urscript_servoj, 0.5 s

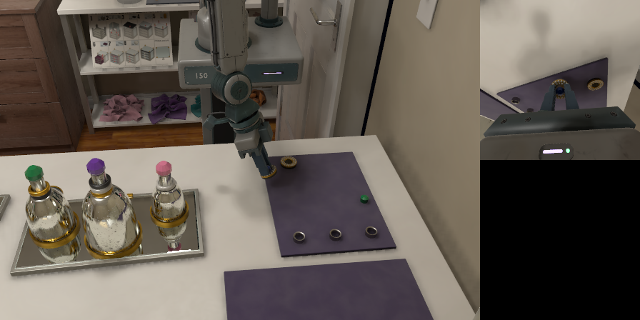R joints 3 42 4 124 65 19 41, 485 76 70, 10 34 -93, -97 26 0, 17. Torso joints 601. Base. Camera 1304 -46 769, -77 6 -63, 7 100 0
servoj([0.0560, 0.7315, 0.0640, 2.1658, 1.1409, 0.3398, 0.7211])
rq_move(215)
set_torso([0.601])
set_base([0.000, 0.000, 0.0000])

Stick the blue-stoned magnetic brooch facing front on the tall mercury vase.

servoj([0.5895, 0.7522, 0.2329, 2.3292, 1.5761, 0.4642, 0.1295])
rq_move(255)
set_base([0.000, 0.000, 0.0001])
